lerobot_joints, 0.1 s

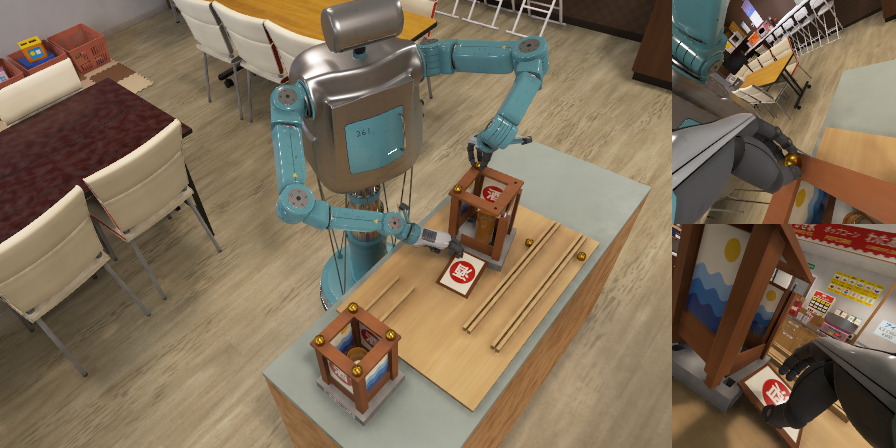R joints 68 24 -102 90 15 -18 78, 470 54 896, 2 43 -90, 74 60 31, 50, tips 15 15 124, 21 79 125, 4 80 125. L joints 110 38 -111 100 128 -102 -131, 361 218 1087, 0 0 -100, 99 -16 0, 14, tips 18 -34 124, 29 -63 126, 6 -62 125. Torso joints 381. Base. Camera 1279 -565 2101, -65 22 -73, 42 90 -10
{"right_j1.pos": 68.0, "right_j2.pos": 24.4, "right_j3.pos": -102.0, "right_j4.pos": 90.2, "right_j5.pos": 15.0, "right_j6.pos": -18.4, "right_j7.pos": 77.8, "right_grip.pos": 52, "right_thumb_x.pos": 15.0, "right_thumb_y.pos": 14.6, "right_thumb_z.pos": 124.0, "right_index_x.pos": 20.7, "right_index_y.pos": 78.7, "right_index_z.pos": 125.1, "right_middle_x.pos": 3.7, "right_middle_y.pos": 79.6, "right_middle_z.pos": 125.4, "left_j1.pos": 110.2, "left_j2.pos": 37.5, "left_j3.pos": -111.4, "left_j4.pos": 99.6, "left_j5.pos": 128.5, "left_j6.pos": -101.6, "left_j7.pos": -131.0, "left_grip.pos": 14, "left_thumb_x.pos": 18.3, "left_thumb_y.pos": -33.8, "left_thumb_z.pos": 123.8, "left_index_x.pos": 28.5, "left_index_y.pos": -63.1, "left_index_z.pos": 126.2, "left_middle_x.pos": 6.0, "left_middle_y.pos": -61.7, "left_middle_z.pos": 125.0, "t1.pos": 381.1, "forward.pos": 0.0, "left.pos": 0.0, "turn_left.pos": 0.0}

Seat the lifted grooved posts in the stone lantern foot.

{"right_j1.pos": 70.0, "right_j2.pos": 25.5, "right_j3.pos": -103.7, "right_j4.pos": 89.4, "right_j5.pos": 22.2, "right_j6.pos": -11.7, "right_j7.pos": 80.4, "right_grip.pos": 52, "right_thumb_x.pos": 15.1, "right_thumb_y.pos": 14.3, "right_thumb_z.pos": 124.0, "right_index_x.pos": 20.7, "right_index_y.pos": 79.0, "right_index_z.pos": 125.1, "right_middle_x.pos": 3.6, "right_middle_y.pos": 79.8, "right_middle_z.pos": 125.3, "left_j1.pos": 110.5, "left_j2.pos": 37.6, "left_j3.pos": -111.4, "left_j4.pos": 99.9, "left_j5.pos": 128.3, "left_j6.pos": -101.6, "left_j7.pos": -130.8, "left_grip.pos": 0, "left_thumb_x.pos": 21.0, "left_thumb_y.pos": -67.8, "left_thumb_z.pos": 106.8, "left_index_x.pos": 22.6, "left_index_y.pos": -46.8, "left_index_z.pos": 120.3, "left_middle_x.pos": 5.5, "left_middle_y.pos": -45.0, "left_middle_z.pos": 116.4, "t1.pos": 381.2, "forward.pos": 0.1, "left.pos": -0.1, "turn_left.pos": 0.0}
